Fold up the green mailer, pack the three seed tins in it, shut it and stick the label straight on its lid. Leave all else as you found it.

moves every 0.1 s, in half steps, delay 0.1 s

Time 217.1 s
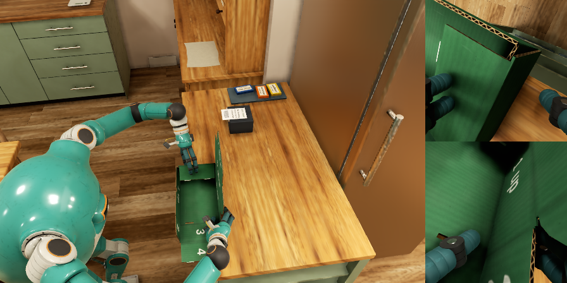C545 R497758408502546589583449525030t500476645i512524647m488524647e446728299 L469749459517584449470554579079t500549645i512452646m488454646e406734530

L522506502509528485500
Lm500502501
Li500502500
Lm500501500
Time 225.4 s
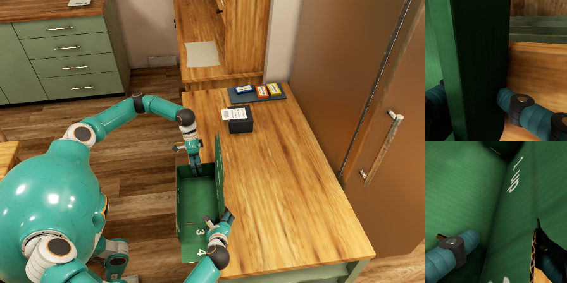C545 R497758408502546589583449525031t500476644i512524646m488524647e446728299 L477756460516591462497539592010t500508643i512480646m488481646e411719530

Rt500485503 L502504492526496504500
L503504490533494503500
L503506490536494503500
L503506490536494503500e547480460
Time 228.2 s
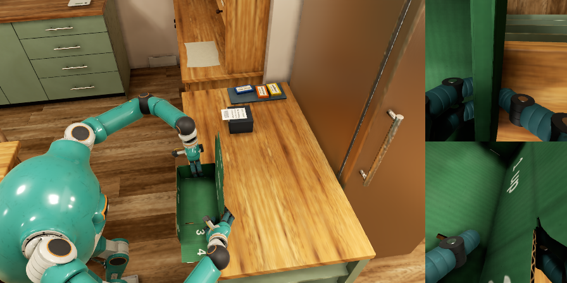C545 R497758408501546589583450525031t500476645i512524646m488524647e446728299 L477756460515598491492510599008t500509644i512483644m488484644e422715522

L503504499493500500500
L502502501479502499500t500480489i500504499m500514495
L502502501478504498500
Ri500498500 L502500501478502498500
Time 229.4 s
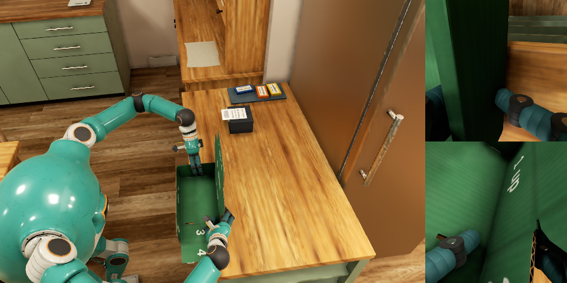C545 R497758407502546589583449525031t500476645i512524647m488524647e446728299 L477755460516591462497539592007t500507642i512482645m488483645e411718530

hold
L503502495512498500500
L502504492527496502500t500484492i500509497m500518492
L503504490533494503500
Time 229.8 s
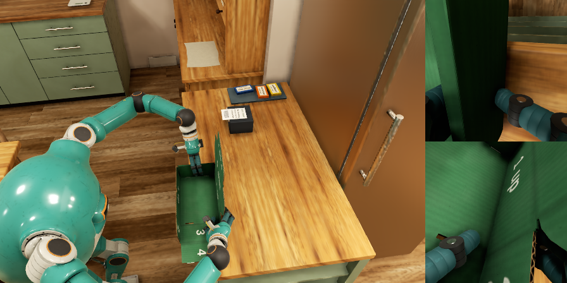C545 R497758407502546589583449525031t500476645i512524647m488524647e446728299 L477756460516592465497536593007t500507642i512482645m488483645e412718529

L503504490532494505500
Rt500485504 L505506491533496503500
L504506493528496503500t500482490i500506498m500516493
L502504497507498500500
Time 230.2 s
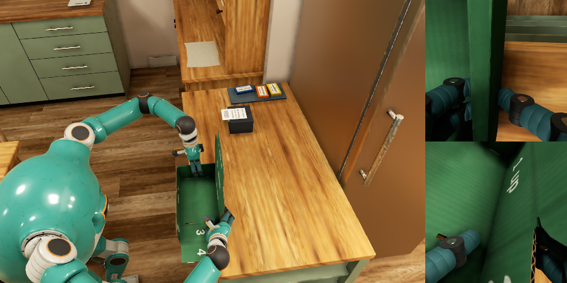C545 R497758407502546589583449525031t500476645i512524647m488524647e446728299 L477757460515598489493512599007t500508644i512484644m488485644e421715523

Ri500497499 L502502501487502499500
L501502503475504499500
L502500504470502499500
L501498503472502497500
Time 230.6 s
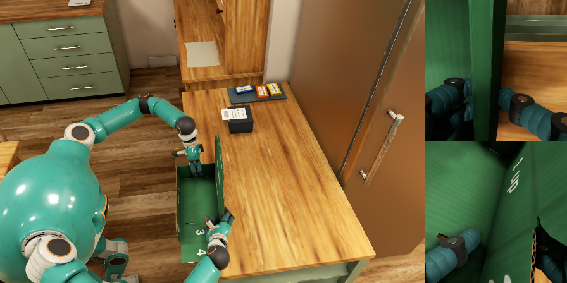C545 R497758407501546589583450525030t500477645i512524647m488524647e446728299 L477757460515598485494516598007t500508644i512484644m488485644e420715524

Rt500484503 L502498501472504497500
L502498501472504497500
Ri500497499 L502498501473504498500
L502498501482502499500
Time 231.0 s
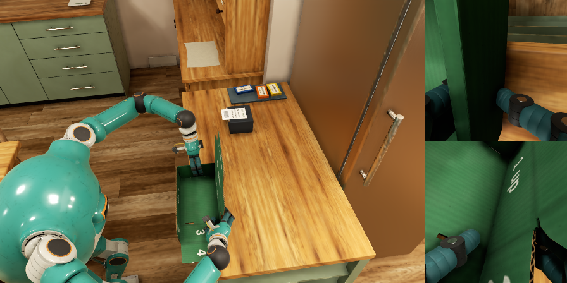C545 R497758407501546589583450525030t500476645i512524647m488524647e446728299 L477756460516592465497536593007t500507643i512483645m488483645e413718529

Rt500484502
Lt500485493i500509497m500518492
Ri500498499
L504500498500500500500t500487494i500507497m500517492
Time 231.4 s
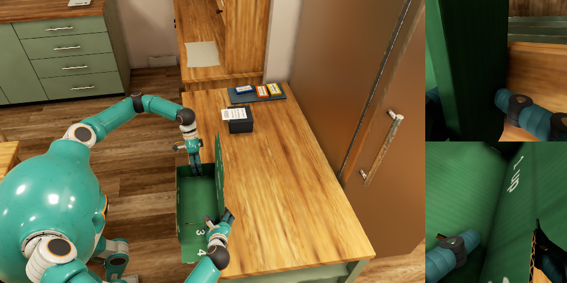C545 R497758407501546589583450525031t500476645i512524646m488524647e446728299 L477756460516589458498543590007t500506642i512482646m488483646e410719531

Rt500485503 L502502497513498501500t500490496i500505498m500514494
L503504495526496504500t500492497i500503499m500513495
L504506493531494502500t500493497i500502499m500512494
L504506493533494503500t500494497i500501499m500510495
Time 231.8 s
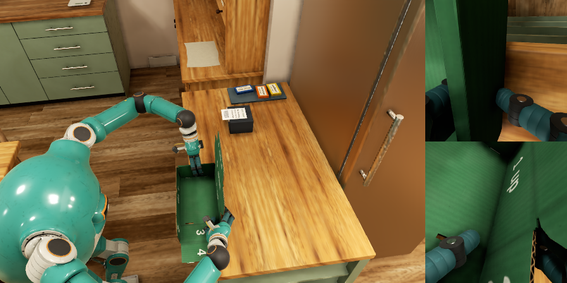C545 R497758407501546589583450525031t500476645i512524646m488524647e446728299 L477756460515594470496531595008t500508644i512482646m488483645e413718529

L502506492535494504500t500494497i500499500m500509496
L503508495535494504500m500508497e542480464
L503510495535496504500t500494498i500502499m500507498
Ri500498500 L503512495535496504500m500506498
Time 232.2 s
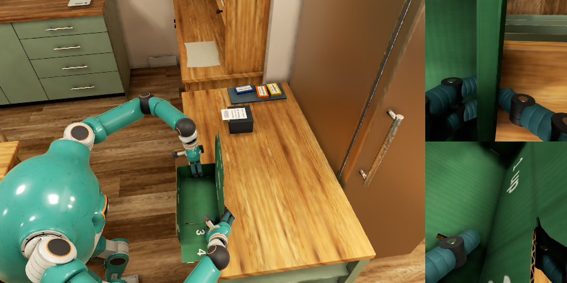C545 R497758407502546589583449525031t500476645i512524646m488524647e446728299 L477757460514599495492507599009t500509644i512482645m488484644e422714522

Rt500485503 L503516495535494504500i500502499e540482456
L503520495532494505500t500493497i500501500m500504499e537476457
L504518498521496503500i500499500e524484472
Lm500503500
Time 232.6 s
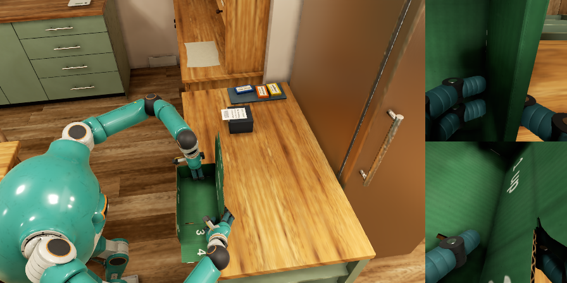C545 R497758407502546589583449525031t500476645i512524647m488524647e446728299 L478758459512598518489483598009t500510644i512483644m488485643e431709513

L502510501
Li500501500
Lt500489495i500503499m500506499
L501508498t500482491i500509497m500511496
L501504498t500480489i500510496m500513495e502490497
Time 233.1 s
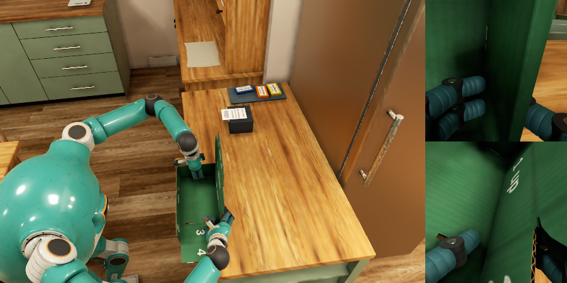C545 R497758407502546589583449525031t500476645i512524647m488524647e446728299 L478758459512597520488482598009t500510644i512483644m488484644e432709512

Lt500479489i500510497m500514496e501482498
hold
L501502498496500500500
L502502501488502500500
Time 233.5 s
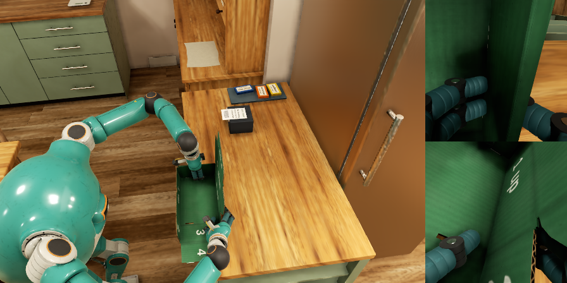C545 R497758407501546589583450525031t500476645i512524647m488524647e446728299 L477758459512597520488482598006t500508644i512486644m488486644e432706512

L502502501484502500500
Rt500485504 L502500501482502499500
L500500500482502499500
L500500500482502499500
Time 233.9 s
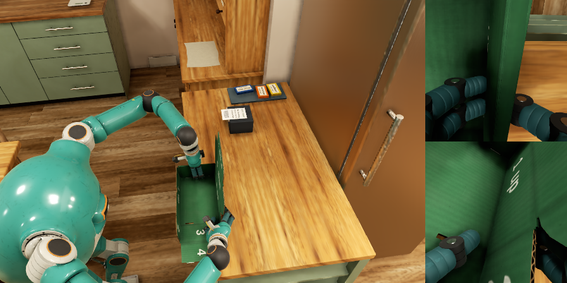C545 R497758407501546589583450525031t500476645i512524647m488524647e446728299 L477758460513599508490493599005t500507644i512485644m488485644e428707516

Rt500485503i500497499 L502500501482502499500
L502498501480502498500i500510495m500514494
L502498501479504499500
L503498499481504500500
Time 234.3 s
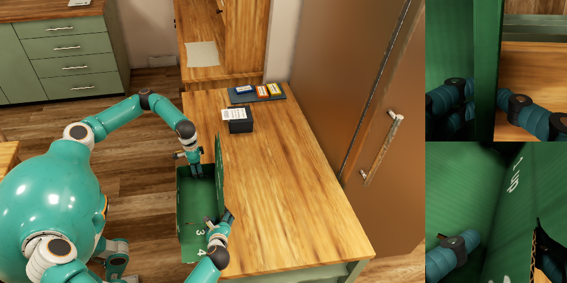C545 R497758407501546589583450525030t500476645i512524647m488524647e446728299 L477757460515599494492507599005t500506643i512484645m488484645e423708522

L503500499482502499500
L500500500480502498500
L500498500480502498500
L502498501480502498500t500484491i500512495m500516493
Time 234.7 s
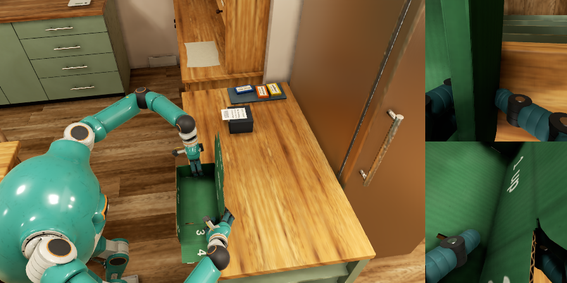C545 R497758407501546589583450525030t500476645i512524646m488524647e446728299 L477757460515597481494520598005t500506643i512484645m488484645e418710526

L503498499480502498500
L503498499482502499500
Rt500485502 L503500499488502500500
Lt500486493
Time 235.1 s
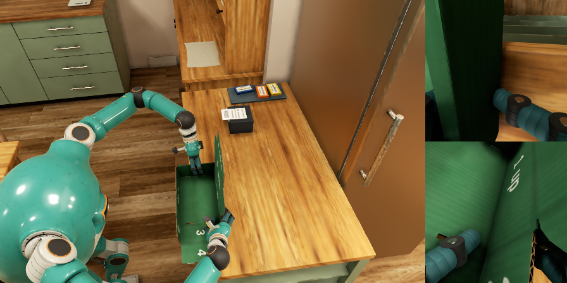C545 R497758407501546589583450525030t500476645i512524646m488524647e446728299 L477757460516594469496532595004t500505642i512484645m488484645e413711529

Ri500498500
hold
L502500497500500500500t500488495i500512495m500515494
L503500495513498501500t500491497i500510496m500513495
L502502492526496504500t500493498i500508497m500511496
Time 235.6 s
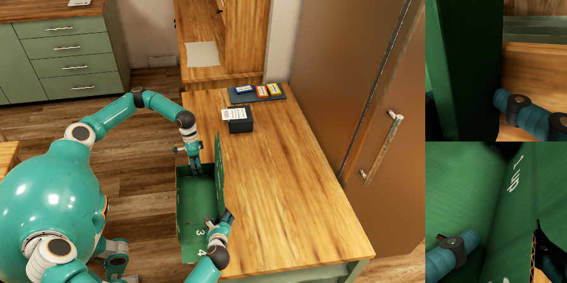C545 R497758407501546589583450525031t500476645i512524647m488524647e446728299 L477757460516594470496531595004t500505642i512484645m488484645e413711530

L503502490533496503500t500494498i500506497m500510496
L503504490536494503500t500494498i500505498m500508497
L505504491536494503500t500494497i500503498m500507497
L504506493535494504500t500494497m500505497
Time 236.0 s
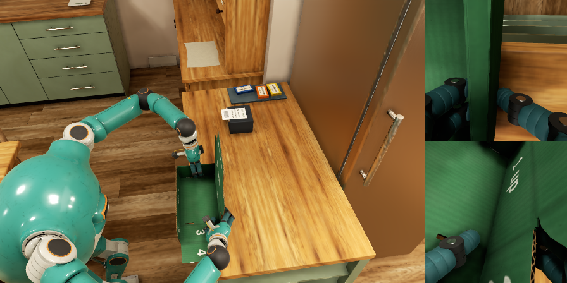C545 R497758407501546589583450525031t500476645i512524647m488524647e446728299 L477758460515599494492507599005t500507644i512485644m488485645e421709523

L504508493535494504500i500501499m500504498
L504510493535496504500
Ri500498499 L503510495522498502500i500499500m500503499
hold
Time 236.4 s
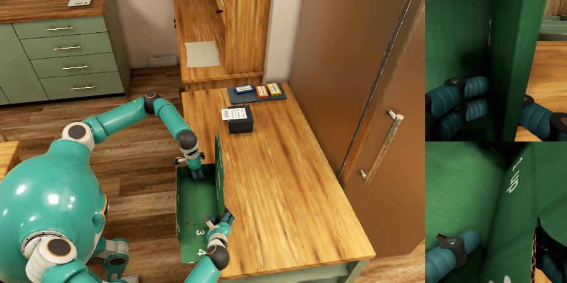C545 R497758407502546589583449525031t500476645i512524647m488524647e446728299 L477758459512598519489483598006t500509644i512486643m488486644e430707513

Lm500502500
Li500499501
Lt500494498m500502500
Rt500485504 L502504497495500501500t500498499m500501500
L500492496486502501500t500501500i500500499m500499500
